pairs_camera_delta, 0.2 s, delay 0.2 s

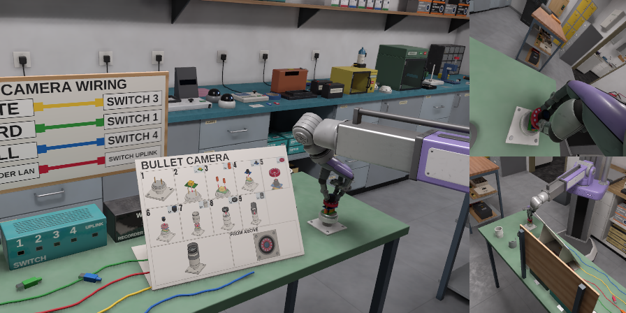R 275 110 1220, -9 93 35, 96 -1 27, 14, tips 14 33 122, 24 62 122, 6 61 122, -8 29 64, -17 31 57. Base. Camera 604, 8 -94 -35

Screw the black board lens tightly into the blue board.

position x=+0 y=+1 z=+0 rotation rx=-1.9 ry=+16.5 rz=+5.4 grip=-14 thumb thumb_x=+3 thumb_y=+13 thumb_z=-5 index index_x=-1 index_y=-6 index_z=-2 middle middle_x=-1 middle_y=-5 middle_z=-2 ring ring_x=+0 ring_y=+0 ring_z=-1 little little_x=+0 little_y=+0 little_z=+1 | base forward=+0 left=+0 turn_left=+0.0
